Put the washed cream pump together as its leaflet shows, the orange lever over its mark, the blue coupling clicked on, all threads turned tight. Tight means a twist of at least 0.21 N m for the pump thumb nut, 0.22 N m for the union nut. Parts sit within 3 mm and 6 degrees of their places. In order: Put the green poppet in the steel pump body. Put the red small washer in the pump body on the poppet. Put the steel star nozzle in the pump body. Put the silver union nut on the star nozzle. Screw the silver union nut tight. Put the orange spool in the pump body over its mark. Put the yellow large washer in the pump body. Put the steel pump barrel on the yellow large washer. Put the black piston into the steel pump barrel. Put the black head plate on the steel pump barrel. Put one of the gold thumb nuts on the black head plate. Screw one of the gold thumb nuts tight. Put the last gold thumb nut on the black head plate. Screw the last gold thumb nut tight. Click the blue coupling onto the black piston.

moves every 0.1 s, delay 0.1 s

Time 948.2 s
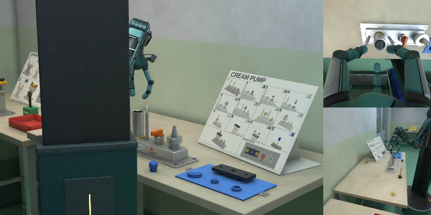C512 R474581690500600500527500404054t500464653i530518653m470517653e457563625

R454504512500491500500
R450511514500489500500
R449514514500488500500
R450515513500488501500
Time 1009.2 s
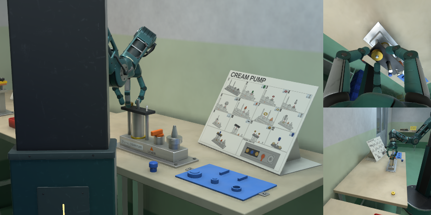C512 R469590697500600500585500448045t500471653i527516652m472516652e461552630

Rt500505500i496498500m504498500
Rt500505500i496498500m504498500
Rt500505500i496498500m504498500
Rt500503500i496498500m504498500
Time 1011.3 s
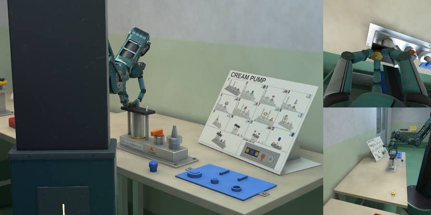C512 R470590697500600500548500412022t500480651i517510651m483510652e457557624

R499499501500520499500
R499499502500520500500
R500499502500520500500
R500499502500519500500
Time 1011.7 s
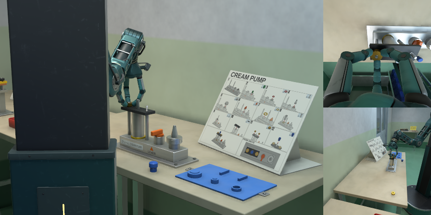C512 R470590697500600500522500402021t500479652i516509651m484509651e454559622

R500499502500512499500
Rt500524487i474485482m527484481
R500499502500502500500
hold
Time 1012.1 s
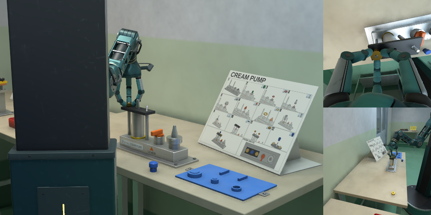C512 R469590697500600500506500400022t500479652i516509651m484509651e453559622

hold
Rt500518491i480488488m520488487
R500498502t500506498i493496497m507496497
Rt500499500i501500500m499500500
R500498502t500499500
R500495502t500499499i501501499m499500499
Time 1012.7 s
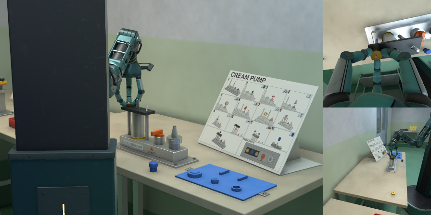C512 R469590697500600500505500400024t500478652i517510652m483510652e453559622

R500492501t500498499i501501499m499500499
R500488500t500494500i505503499m495503499
R500486499t500493501i508505501m492505501
R500487501
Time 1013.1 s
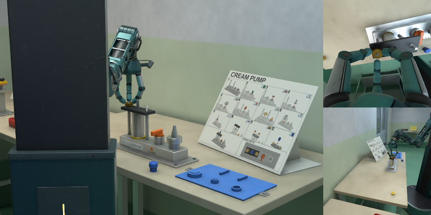C512 R469587697500600500504500400030t500475651i520511651m480511651e453558623

R500488504500499500500t500497501
R500489507
R500489509500499500500t500499500
R499492507
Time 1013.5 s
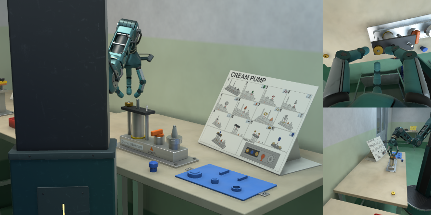C512 R469581699500600500505500400044t500469653i526515652m474515652e454556626

R499495504
R500498502
hold
hold
